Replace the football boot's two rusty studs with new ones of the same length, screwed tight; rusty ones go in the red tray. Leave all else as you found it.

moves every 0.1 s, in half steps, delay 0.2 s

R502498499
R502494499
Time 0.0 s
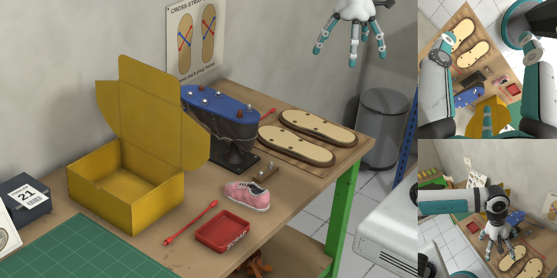C533 R599676635500600500436500423158t500410647i585472647m553573647r447573647l415472647e638607541

R502480499e500482500
R502464499e500464500
R502452499e500456500
R502450499e500458500
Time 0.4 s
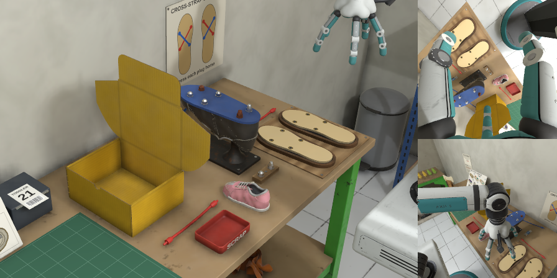C533 R599673635500600500436500423158t500410647i585472647m553573647r447573647l415472647e638605541

R503452501e500460500
R503464501e500460500
R502480499e500466500
hold
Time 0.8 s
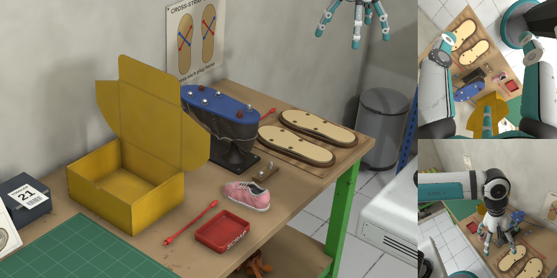C533 R599662635500600500436500423158t500410647i585472647m553573647r447573647l415472647e638596541

hold
hold
hold
hold
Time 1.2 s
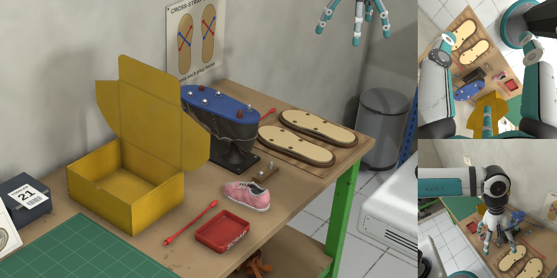C533 R599661635500600500436500423158t500410647i585472647m553573647r447573647l415472647e638592541

B504500500
B514500500
B527500500
B535500500
B535500500
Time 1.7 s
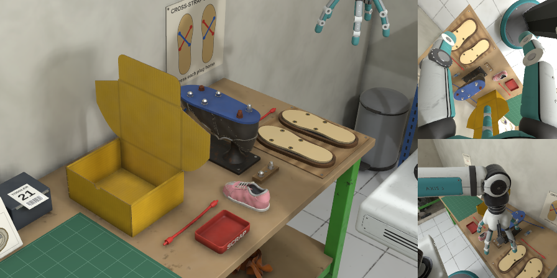C533 R598661636500600500436500423158t500410647i585472647m553573647r447573647l415472647e636592542

B529500500
B518500500
hold
hold
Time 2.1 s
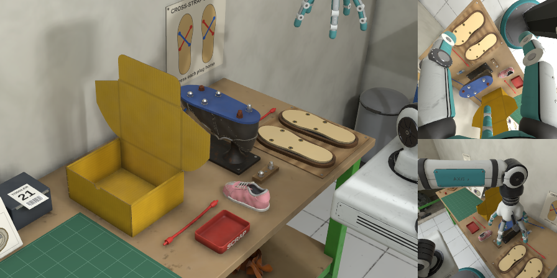C533 R585661646500600500436500423158t500410647i585472647m553573647r447573647l415472647e625592552

hold
hold
hold
hold
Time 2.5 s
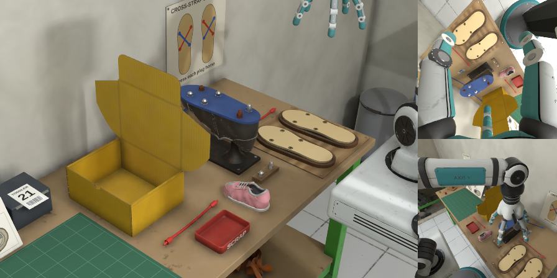C533 R586661646500600500436500423158t500410647i585472647m553573647r447573647l415472647e624592552

hold
hold
R496504498500510500500t500503500i497501500m498498500r502498500l503501500
R488510495500522500500t500506500i494502500m496495500r504495500l506502500
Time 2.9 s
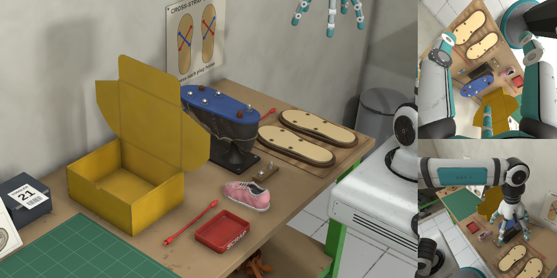C533 R585661647500600500436500423158t500410647i585472647m553573647r447573647l415472647e624592553

R483516494500528500500t500509500i491503500m495492500r505492500l509503500
R480518493500534500500t500510500i491503500m494492500r506492500l509503500
R480518493500536500500t500509500i490503500m494492500r506492500l510503500
R480518493500536500500t500507500i490503500m494492500r506492500l510503500
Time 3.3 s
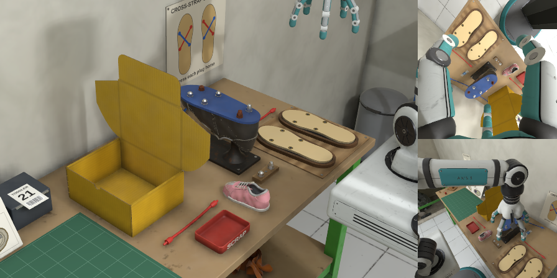C533 R583663646500600500426500433151t500416647i579474647m549567647r451567647l421474647e623592553

R480518493501536502500t500505500i490503500m494491500r506491500l510503500
R478518494501536502500t500505500i490504500m494491500r506491500l510504500
R479518491500536500500t500506500i490504500m494491500r506491500l510504500
R479520491500536500500t500507500i490504500m493491500r507491500l510504500
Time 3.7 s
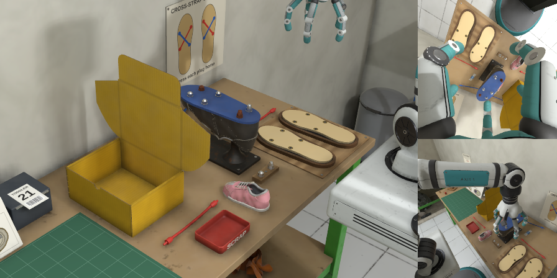C533 R578668645500600500410500456127t500427647i567478647m541557647r459557647l433478647e623592554

R480518493500536500500t500508500i489503500m493491500r507491500l511503500
R480518493498536501500t500509500i489503500m493491500r507491500l511503500
R480518493501536502500t500509500i489503500m493491500r507491500l511503500
R478518494501536502500t500509500i489504500m493491500r507491500l511504500
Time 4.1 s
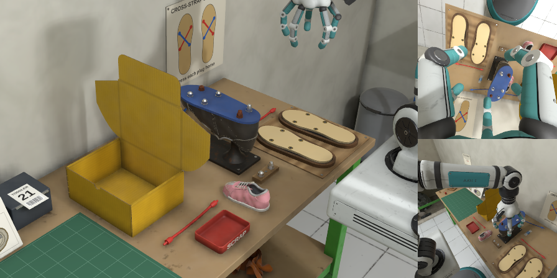C533 R572672643501600500401501483104t500435647i555483647m534546647r466546647l445483647e621592555

R480518493500534500500t500509500i489504500m493490500r507490500l511504500
R480518493500534500500t500509500i489504500m493490500r507490500l511504500
R480518493501536502500t500510500i489504500m493490500r507490500l511504500
R480518493501536502500t500511500i488504500m493490500r507490500l512504500
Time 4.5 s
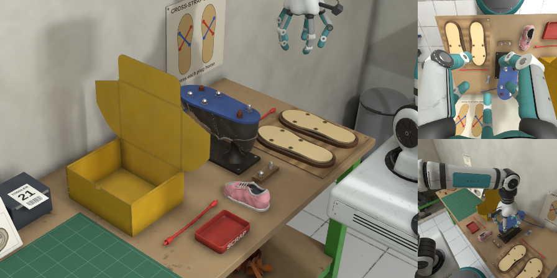C533 R567676642501600500401501511078t500446647i542487647m526536647r474536647l458487647e620593557

R480518493498536501500t500511499i488504499m493490499r507490499l512504499
R479518491498536501500t500511499i494502499m496495499r504495499l506502499
R480518493500536500500t500511500i495501500m497496500r503496500l505501500
R480518493500536500500t500511500l503501500
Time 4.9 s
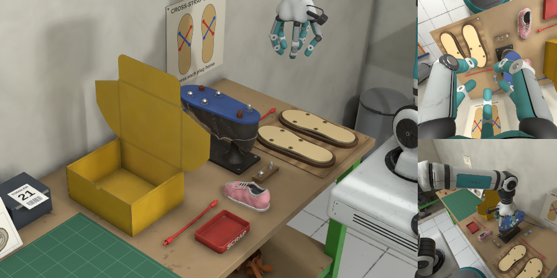C533 R562681640500600500407500538050t500460647i528491647m517524647r483524647l472491647e618593559

R480518493501536502500t500503499i495501498m497496498r503496498l505501498
R480518493501536502500t500511495i481506491m489484491r511484491l519506491
R480518493500536500500t500502500i499500500m500499500r500499500l501500500
R480518493500536500500i504499502l496499502
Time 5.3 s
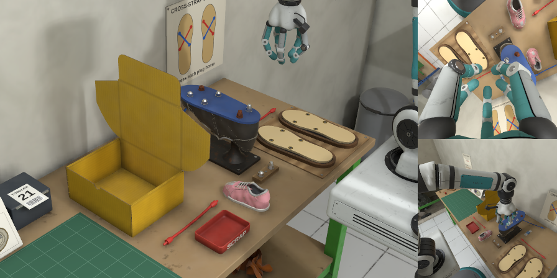C533 R557685639500600500422500562035t500472646i523492647m514520647r486520647l477493646e616593560

R480518493501536502500t500499503r495508504l491497504
R480518493501536502500t500505498i494502497m496495497r504495497l506502497
R479518491500536500500t500500501i502499501m501502501r499502501l498499501
R480518493500536500500t500500501
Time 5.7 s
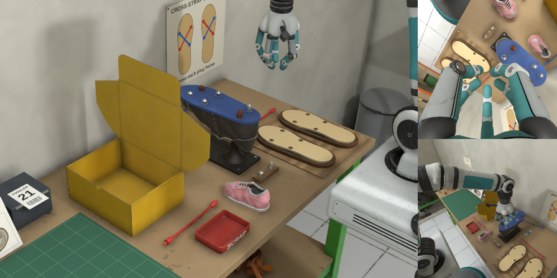C533 R552690637500600500442500581031t500474646i521493646m513518646r487518646l479493646e613594562

R480518493498536501500t500499501
R482518492499536503500
R482518492501536502500i501500500
R480516493500534500500
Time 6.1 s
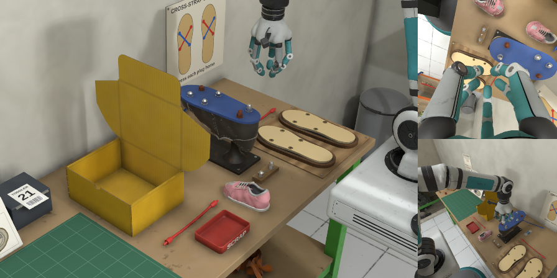C533 R547694635501600500467501594031t500476647i522493646m514519647r486519647l478493646e610595564

R480518493500534500500
R480518493500534500500
R487514493501528502500
R491508496501520502500
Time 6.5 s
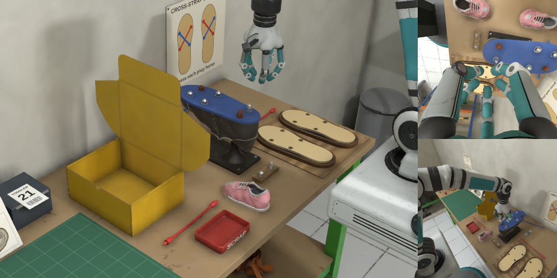C533 R542698634501600500493500600032t500476646i523493646m514519647r486519647l477492647e607596566

hold
hold
hold
hold
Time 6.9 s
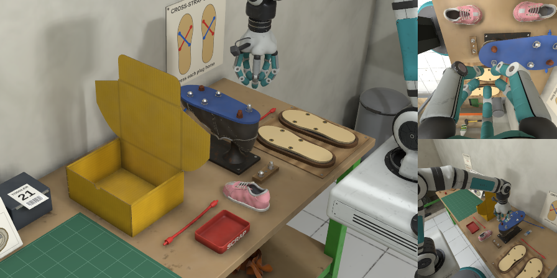C533 R539701633500600500509500600032t500476646i523493646m514519647r486519647l477492647e605597567

hold
R504498500
R506498499
hold
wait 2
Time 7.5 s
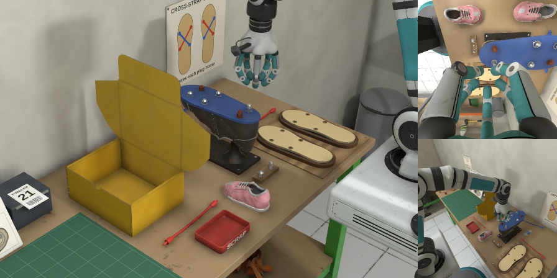C533 R540701633500600500509500600032t500476646i523493646m514519647r486519647l477492647e605597567

R500500500500510500500
R497504499500522500500
R496508498500528500500
R496510498500532500500
R496510498500536500500
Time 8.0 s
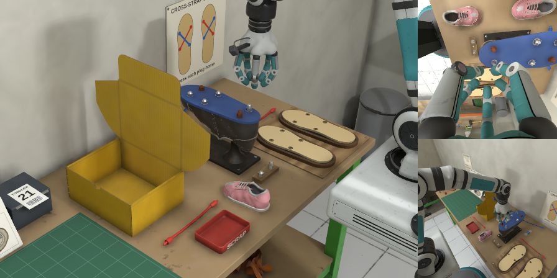C533 R539701633500600500517500599032t500476646i523493646m514519647r486519647l477492647e605597567

R495510498500536500500
R495512498501536502500
R496512498501536502500
R496510498498534501500
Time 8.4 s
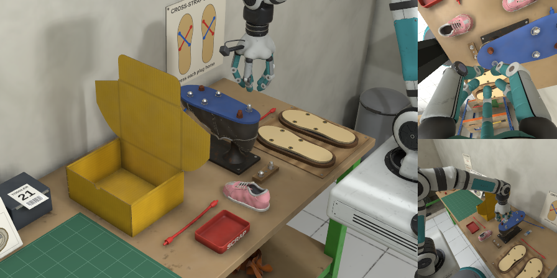C533 R538704632501600500542500591032t500476646i523493646m514519647r486519647l477492647e603598568

R496510498500534500500
R496510498500536500500
R496510498500536500500
R495510498501534502500
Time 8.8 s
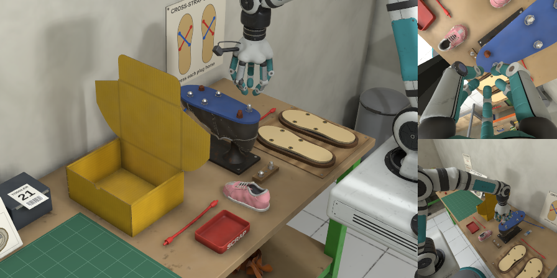C533 R536707632500600500565500576032t500476646i523493646m514519647r486519647l477492647e602599569

R495510498501534502500
R496510498500536500500
R496510498500536500500
R495510498500534500500
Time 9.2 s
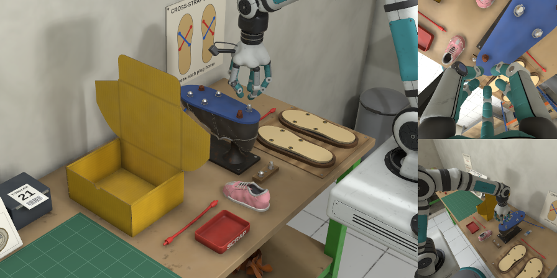C533 R535709632500600500583500556032t500476646i523493646m514519647r486519647l477492647e601599570

R495512498500534500500
R496512498500536500500
R496510498501536502500
R496510498501536502500
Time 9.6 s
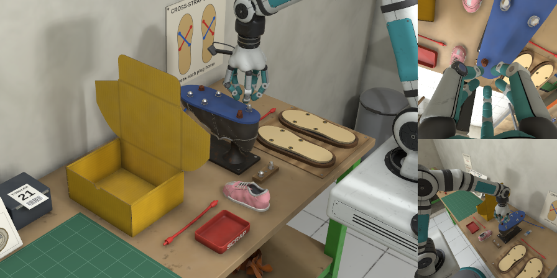C533 R533712631500600500595500531032t500476646i523493646m514519647r486519647l477492647e599600571

R496512498500536500500
R497514499500534500500
R497514499500534500500
R499516498498536501500
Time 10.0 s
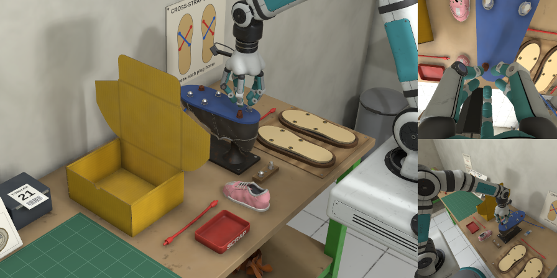C533 R531715631500600500600500504032t500476646i523493646m514519647r486519647l477492647e597601572

R499518498501536502500
R500520500500534500500
R502520499500532500500
R502518499500528500500
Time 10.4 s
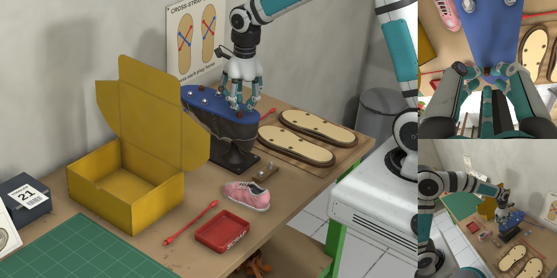C533 R530719631500600500597500476032t500476646i523493646m514519647r486519647l477492647e595602573

R502516499501524502500
R503512501501516502500
R504506500500510500500
hold
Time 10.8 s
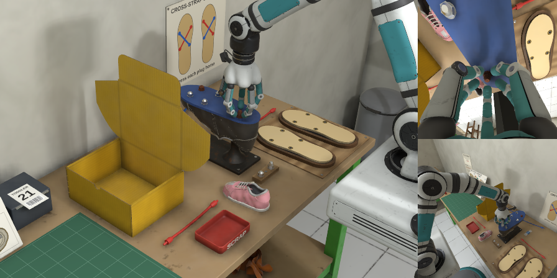C533 R530724630500600500590500456032t500476646i523493646m514519647r486519647l477492647e594603574

R502500499
hold
hold
R503500501t500501500i499500500m499498500r501498500l502501500
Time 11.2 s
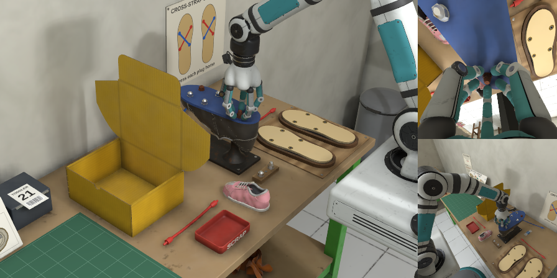C533 R530725630500600500588500452032t500476646i523493646m514519647r486519647l477492647e593604575

R503502501t500504500i496502500m497495500r503495500l505502500
R500502500
Rt500504500i495502500m496495499r504495499l505502500
R503498501t500504500i495501500m496495499r504495499l505502500
Rt500504500i495501500m496496500l505502500
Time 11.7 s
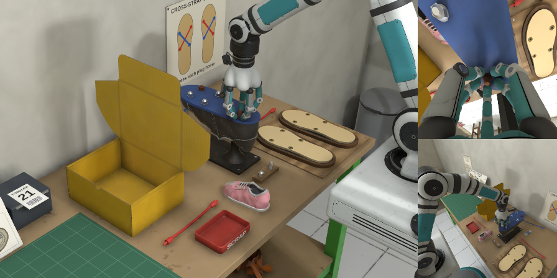C533 R530725630500600500588500452024t500479646i520494647m512516647r488516647l481494647e593604575

Rt500504500i495501500m497496500r503496500l505502500
Rt500504500i495502500m499500500r500501500l506502500
Rt500505500i495502499m500500499l501500499
R503500501500494500500t500505500i494502499r500501499
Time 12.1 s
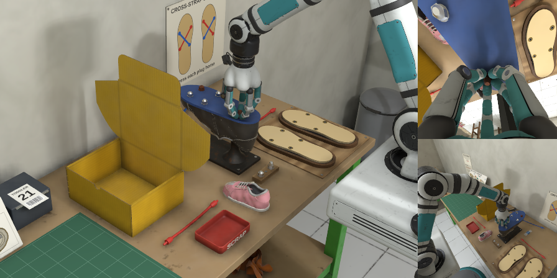C533 R530725630500600500588500452015t500484646i515495647m509512647r491513647l485495647e593604575

R503500501500456500500t500501499i496501498m497496498r503496498l507502497
R503500498500416500500t500505496i491502494m493490494r507490494l514504493
R503500498500400500500t500508494i486503491m490487492r510486491l518507490
R503498498500396500500t500512493i482503489m490485490r511486490l520510487
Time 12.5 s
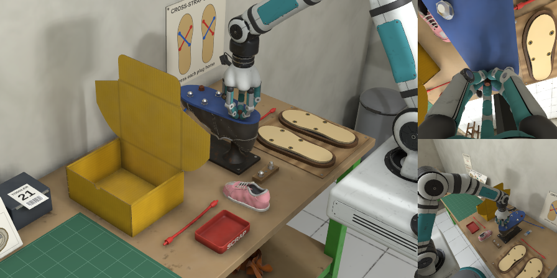C533 R530725631500600500594500465014t500487647i512497647m509512647r490514647l486495647e593604575

R502498499500396500500t500512493m492484490l518513487
R503498501500396500500i480499488m494482489r513490491l517514487
R503498501500396500500i479496488m497480489r515492491l516516488
R504498500500396500500i480494489m498479489r517494491l515519488
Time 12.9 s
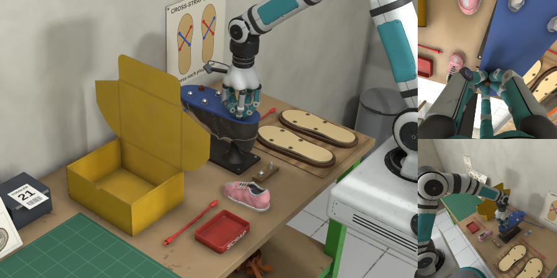C533 R530725630500600500591500540010t500488646i513501646m503513646r489508645l490492647e593604575

R504498500500396500500
R503500501500396500500i479495488m497480489r516493491l516518487
R501500502500396500500r512491492l517511488
R498502501500396500500t500512493i478499487m491483489r508490493l517503490
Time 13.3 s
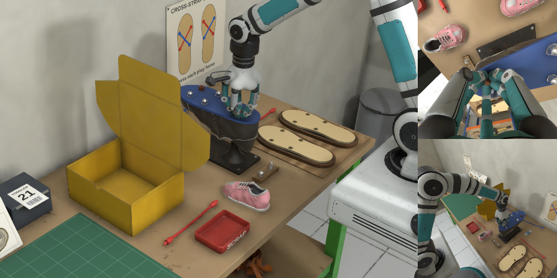C533 R530725630500600500535500594009t500488646i513498647m507511646r493510645l488498647e593604575

R500502500499396498500t500512493i481506488m488489491r502488494l516495492
R503502501500396500500i483509489m487493492r498487495l517492492
R503502501500396500500i484509489m486494492l517490491
R502502499500396500500i483510488r497487495l518489491
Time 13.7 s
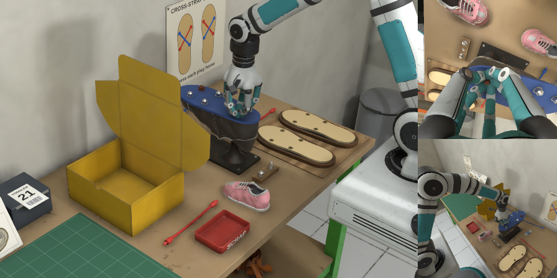C533 R530725630500600500458500591008t500488645i509492646m511504645r501512644l490506645e593604575

R503502501500396500500i483510488l519489491
R503504501500396500500i483510488m487493492r499487494l521489490
R503504501500396500500i483510488l521488489
R504504502500396500500
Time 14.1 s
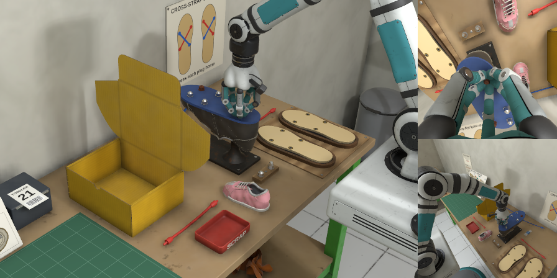C533 R530725630500600500406500534007t500487646i510493646m509506645r497511645l488502646e593604575

R504504502500398500500t501513492i483511487m487493492r500487494l522489488
R504504502500398500500
R502504503500396500500
R502504503500396500500
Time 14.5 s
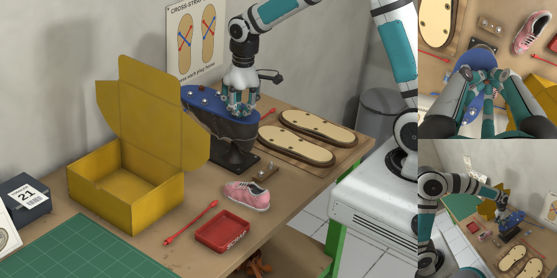C533 R530725630500600500410500457007t500487646i510495646m508506645r495510645l488500647e593604575

R500504504500396500500t501513492i484508489m488493492r500487494l524491488
R500504504500396500500
R500506504500398500500
R499506503500428500500t501513492i483504489m492490492r504489493l523495487
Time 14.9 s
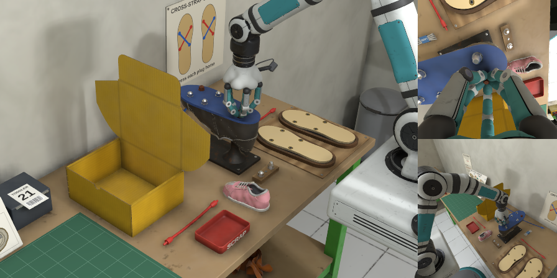C533 R530725630500600500468500405007t500488646i510498646m506508646r493509645l487498647e593604575

R499506503500470500500t501513492i484499491m496487492r506489493l518507488
Ri485496491m499485492r509489492l517514487
R498506501t500511494i484497491r510490492
Rt500510495i486501492m496488493r510491493l516510489
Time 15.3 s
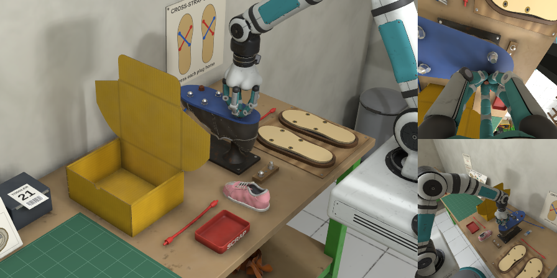C533 R531724630500600500520500402008t500488645i509503644m501511645r489507646l491490647e593604575

Rt500504498i493499497m499494497r504495497l508504496
R498504501t500499500i500501500m499500500r499499500l501499500
R498500501i501500500m500500499r499500500l500499500
R500494500t500499499m500500499l500499499
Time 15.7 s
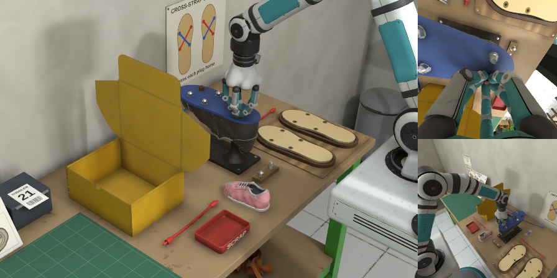C533 R531724630500600500520500402009t500488646i510502644m502512645r490509646l490492647e593604575

R500494500i501499499m501500499r499500499
Rt500498500i500499499m501501500r499501500l500499499
R502496499499512503500t500497500i502498499m502502500r498503500l498498499
R503496501501528502500t500498500i501498499m502502500
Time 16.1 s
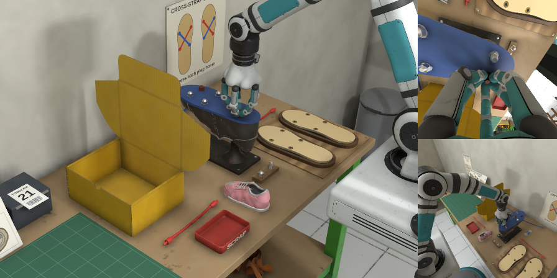C533 R530724630501600500520500402012t500486645i513502645m502514645r489509646l487491648e593604575

R503498501500556500500i501498499
R502498499500584500500m502501500l499501500
R503498498500600500500t500499501i502498501r500501500l499501500
R503498498500602500500i501499501l499501500
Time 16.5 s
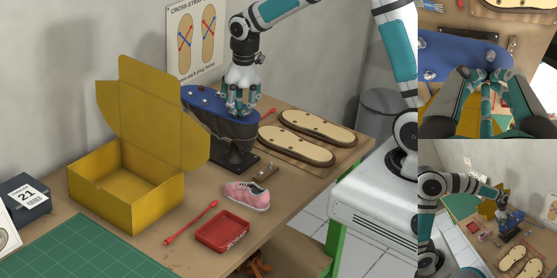C533 R530723631500600500496500400017t500484645i514500644m504516645r487511646l485489647e594604574

R503498501500602500500t500499501i502498502m503500501r501502501l498502500
R503500501500602500500t500498500i502497501m504500501r501503500l498503499
R503500501498604501500t500498500i502496501m504500501r502503500l498503499
R503498501498604501500m503500501r501502500l499502500
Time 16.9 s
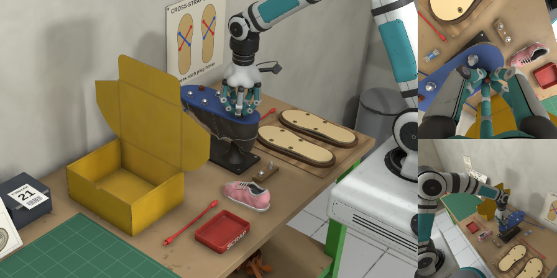C533 R530723630500600500428501431019t500483646i516499645m506516645r487512646l484490647e594603574

R503498501500602500500t500499501i501498501m502500501
R502498499500602500500
R502498499500604500500l500501500
R503498501500604500500
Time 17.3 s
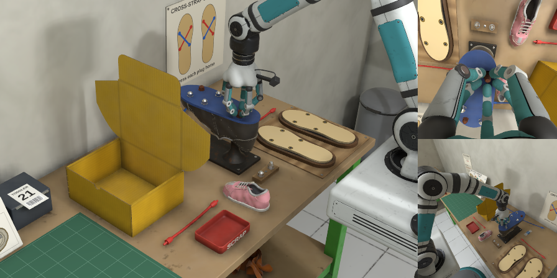C533 R530723631500600500400500502022t500481646i518495646m510516646r489515646l482493646e593604575

R503500501500602500500
R504500500501602502500
R503498498501602502500
R502498499500604500500
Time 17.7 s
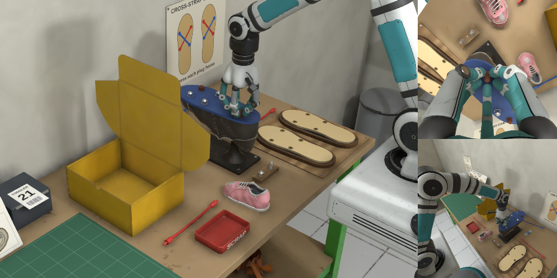C533 R530724631501600500431501573022t500481647i518495647m511516647r489515646l482494647e593604575

R503498501500604500500
R503498501500602500500
R503498501500602500500
R502498499500602500500
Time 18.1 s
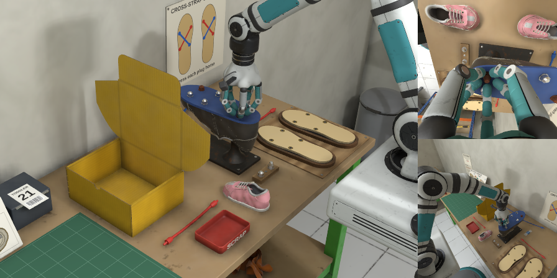C533 R530724631500600500503500600022t500481647i518495647m511516647r489515646l482494647e593604575

R502498499501602502500
R503498501501604502500
R504498500500604500500
R503498498500602500500
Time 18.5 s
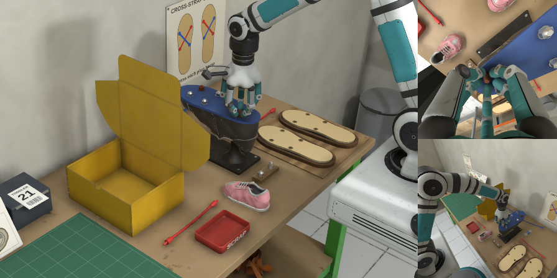C533 R530724631500600500573500569022t500481647i518495647m511516647r489515646l482494647e593604575

R502498499500602500500
R503498501501602502500
R503504501501584502500
R502510499500556500500
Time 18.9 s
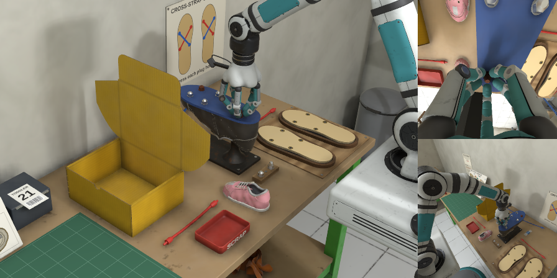C533 R530723630500600500600500497022t500481647i518495647m511516647r489515646l482494647e593604575

R502508499500530500500
R503502501
hold
hold
